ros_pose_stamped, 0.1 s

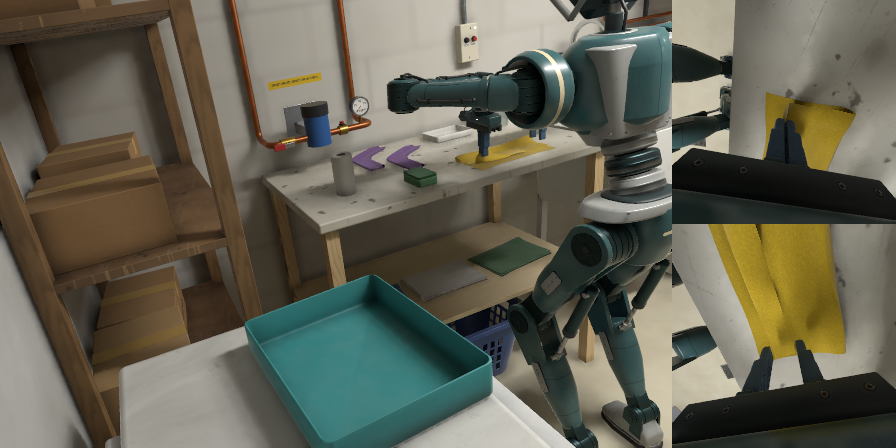R 395 -103 924, 1 1 -100, 100 -1 1, 33. L 363 131 926, 6 0 -100, 100 0 6, 2. Base. Camera -939 1079 1390, 88 -30 -38, -37 -92 -14
right_pose: {position: {x: 0.3946, y: -0.1032, z: 0.9238}, orientation: {x: -0.712, y: -0.703, z: -0.005, w: 0.000}}
right_gripper: {position: 0.0328}
left_pose: {position: {x: 0.3632, y: 0.1307, z: 0.9260}, orientation: {x: 0.706, y: 0.708, z: 0.020, w: 0.020}}
left_gripper: {position: 0.0021}
base: {forward: 0.0000, left: 0.0000, turn_left: 0.000}

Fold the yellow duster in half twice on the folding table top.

right_pose: {position: {x: 0.3996, y: -0.1022, z: 0.9232}, orientation: {x: -0.712, y: -0.703, z: 0.000, w: 0.005}}
right_gripper: {position: 0.0355}
left_pose: {position: {x: 0.3631, y: 0.1307, z: 0.9259}, orientation: {x: 0.706, y: 0.708, z: 0.020, w: 0.020}}
left_gripper: {position: 0.0051}
base: {forward: 0.0001, left: 0.0000, turn_left: 0.000}
